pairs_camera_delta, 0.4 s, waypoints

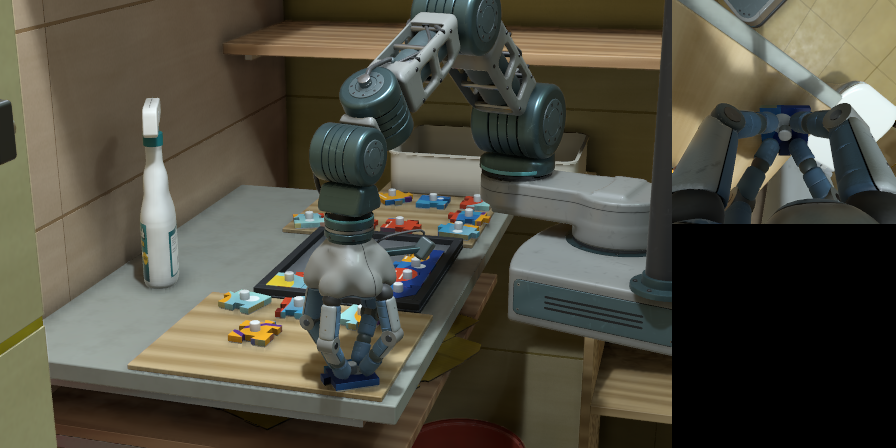R 19 167 1388, 2 95 30, -47 27 -84, 24, tips 0 -21 157, 22 0 157, 0 22 157, -21 0 157. Base. Camera 614, -2 -95 -30

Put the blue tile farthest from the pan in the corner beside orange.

position x=+0 y=+0 z=+0 grip=-24 thumb thumb_x=+0 thumb_y=+7 thumb_z=-3 index index_x=-12 index_y=+0 index_z=-5 middle middle_x=+0 middle_y=-11 middle_z=-5 ring ring_x=+11 ring_y=+0 ring_z=-5
